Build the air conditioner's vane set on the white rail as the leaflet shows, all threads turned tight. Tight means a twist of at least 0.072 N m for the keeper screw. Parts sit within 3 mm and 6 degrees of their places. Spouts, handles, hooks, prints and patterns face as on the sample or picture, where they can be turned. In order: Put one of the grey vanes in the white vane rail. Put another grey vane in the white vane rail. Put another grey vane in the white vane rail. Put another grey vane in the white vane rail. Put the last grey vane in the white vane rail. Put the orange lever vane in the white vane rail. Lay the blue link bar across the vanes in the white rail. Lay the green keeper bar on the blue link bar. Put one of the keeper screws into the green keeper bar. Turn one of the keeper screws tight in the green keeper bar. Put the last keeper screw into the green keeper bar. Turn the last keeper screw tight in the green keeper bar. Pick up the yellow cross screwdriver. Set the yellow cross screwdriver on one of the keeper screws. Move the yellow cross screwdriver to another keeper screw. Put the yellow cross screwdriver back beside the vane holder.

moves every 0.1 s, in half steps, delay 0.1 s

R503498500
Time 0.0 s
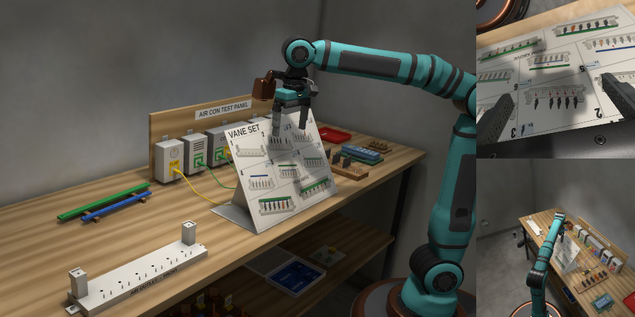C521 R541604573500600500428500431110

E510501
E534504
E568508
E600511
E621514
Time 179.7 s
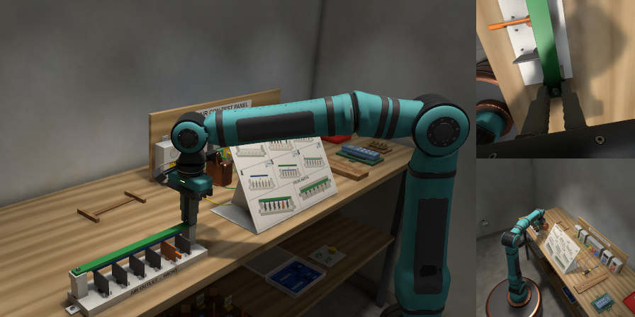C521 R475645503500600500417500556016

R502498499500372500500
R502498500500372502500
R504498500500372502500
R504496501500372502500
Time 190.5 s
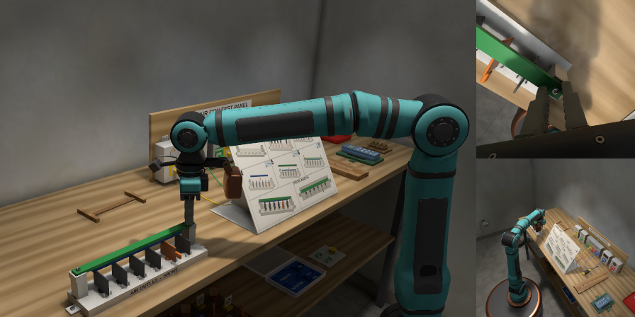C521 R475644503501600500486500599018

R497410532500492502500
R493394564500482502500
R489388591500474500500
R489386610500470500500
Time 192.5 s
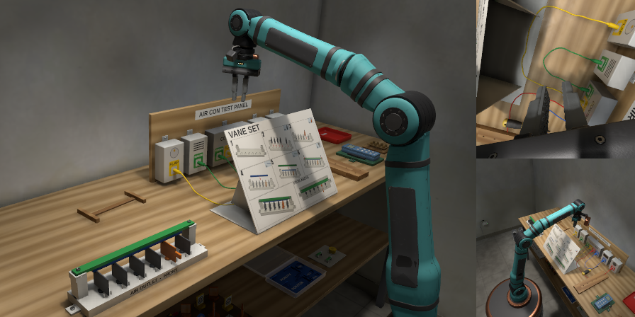C521 R505590604496600495401497515018

R603526626502442504500
R610536618502444504500
R613546611503444504530
R615560601503448503500
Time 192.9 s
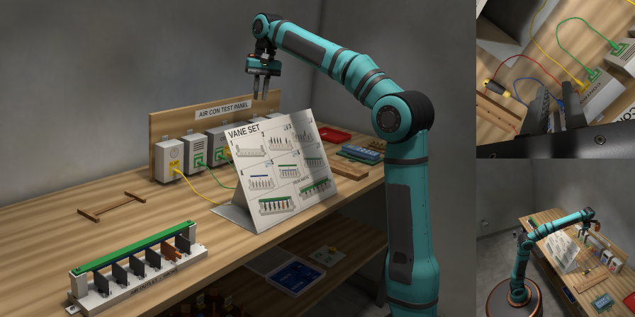C521 R523595627495600495402494479018

R615572588503450503500
R616588571503456503500
R615598555503460504500
R614606542503464502500
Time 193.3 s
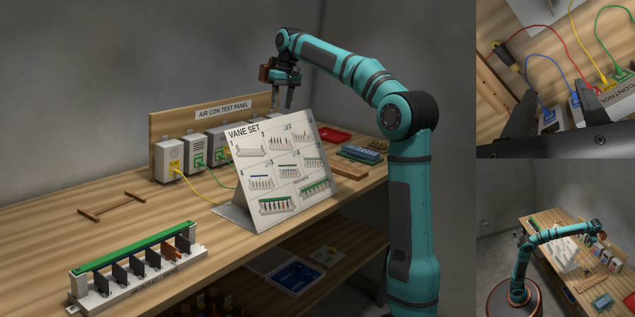C521 R544607644495600494414492449048

R610610533502468501500
R595614527502472501500
R580614520502478501500
R554610512501484501500
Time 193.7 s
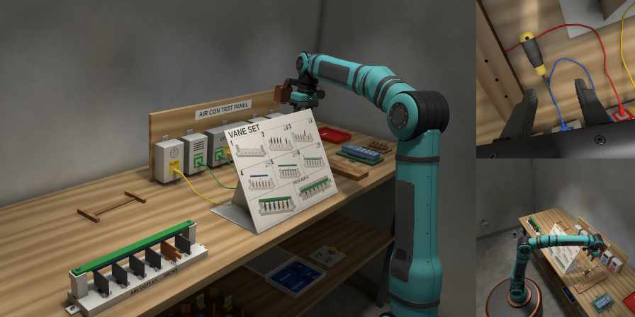C521 R563627651494600493427491432048

R534600506503488500500
R514578500
R506554497
R500528497500500500500
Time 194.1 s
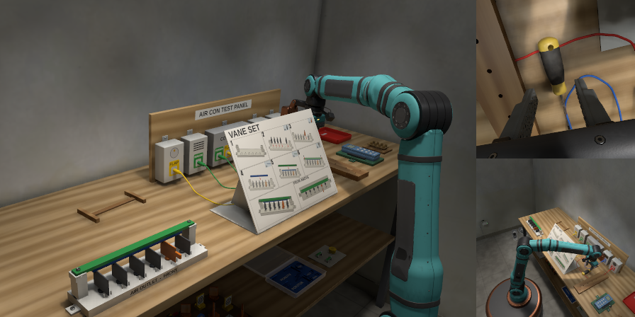C521 R571646653494600494433491426048

hold
hold
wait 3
R499496496
R497496494
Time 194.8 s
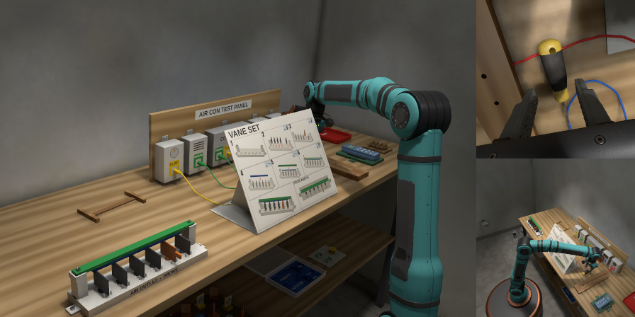C521 R571650653494600494433491426048

hold
hold
hold
R500508497
R499520496
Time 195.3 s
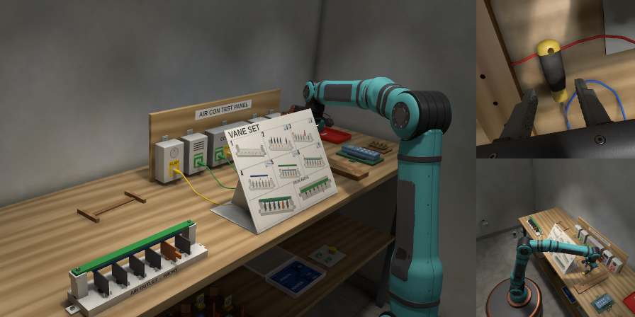C521 R571650653494600494433491426048

R497536494
R497546494
R497550494
R497548494
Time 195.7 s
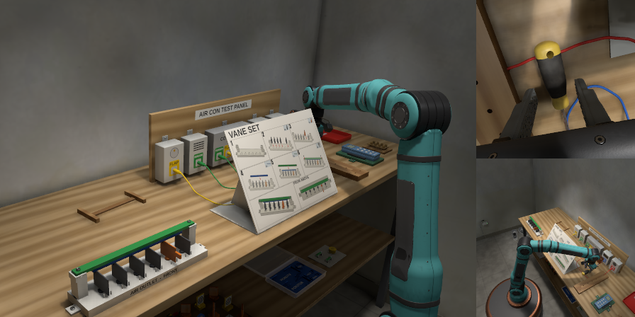C521 R570656653494600494433491426048

R497534494
R499522496
hold
R499502499
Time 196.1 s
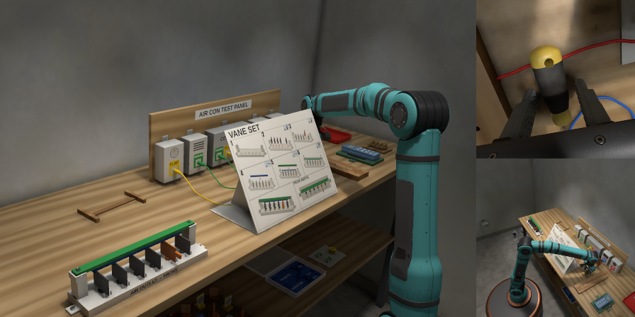C521 R570663652494600494433491426048

hold
R499498499500500500460
R500496497500500500460
R500496497500500500460
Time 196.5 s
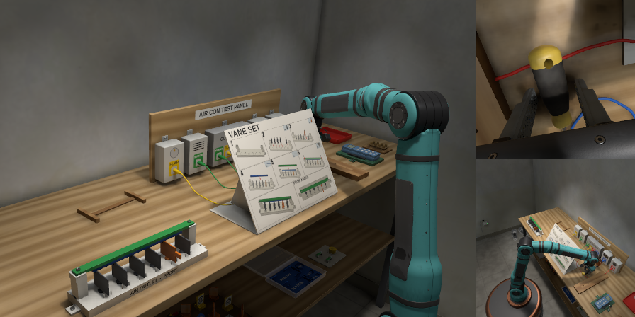C521 R570664652494600494433491426045

R500496497500500500490
R500498497500500500490
R500498497500500500490
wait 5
R503482500
R504462502
R508428506
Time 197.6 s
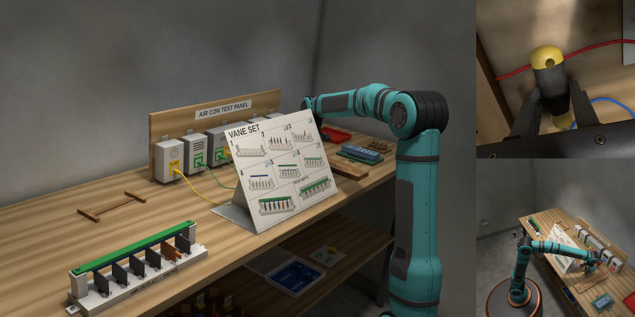C521 R570664652494600493433491426033

R511402509
R508380509501498501500
R503370506503494503500
R489366494504488504500
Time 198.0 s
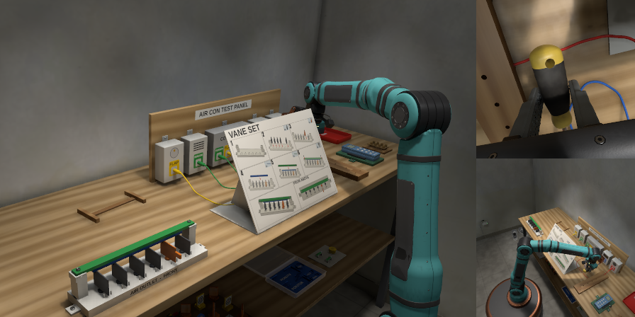C521 R572649654494600493433491426033

R474370480504482507500
R452378465505474512500
R435388450507466515500
R416402435511458519500
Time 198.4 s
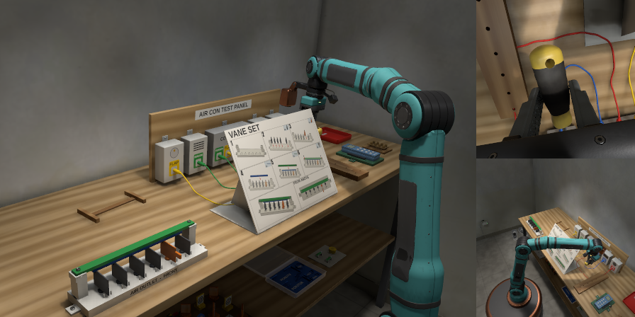C521 R568625652490599495442490419033

R404416424513454520500
R398432416514450522500
R397444410517450523500
R397452402519448523500
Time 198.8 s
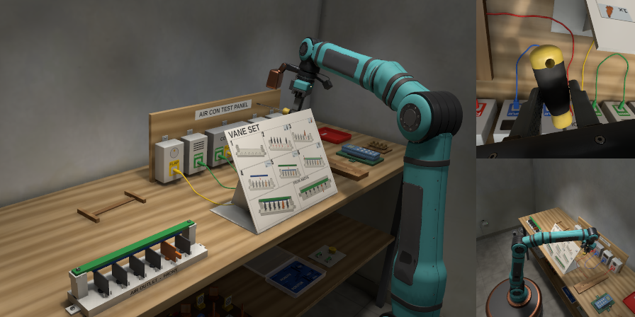C521 R551610640480598498467492406033

R400456397522448523500
R401462395524446522500
R403466391526446524500
R404470390526448522500
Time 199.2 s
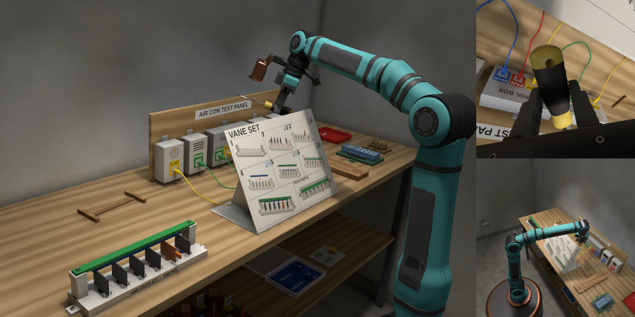C521 R533602622467594502500503400033

R406472387528448523500
R408476385531448521500
R409478385534450521500
R411480383535450520500
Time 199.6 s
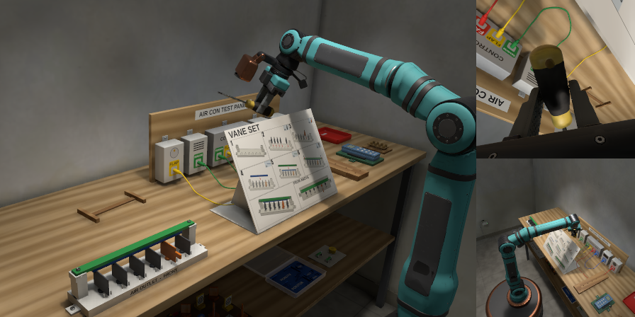C521 R516597602454589506531522408033

R413480383537452520500
R412482383539452520500
R414482381541454518500
R414484380541454518500
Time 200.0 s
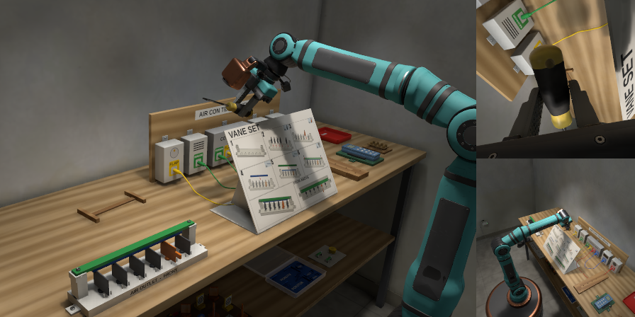C521 R500593582442581510552546429033

R415484381542456518500
R416486381545456518500
R416484381546458517500
R417484380548460517500
